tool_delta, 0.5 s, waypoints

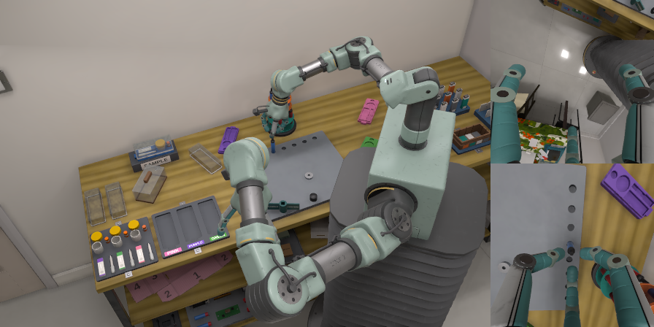R -2 1300 1382, -22 98 -3, 10 5 99, 27, tips 0 -21 147, 19 11 147, -18 11 147. L -57 966 699, 0 100 0, 36 0 93, 142, tips 0 82 147, 71 -41 147, -71 -41 147. Base. Camera 1429, -6 73 68, 100 8 0

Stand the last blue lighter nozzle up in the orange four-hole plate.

R487504556500500500499i500500499m500500500 L500500500 B500500500
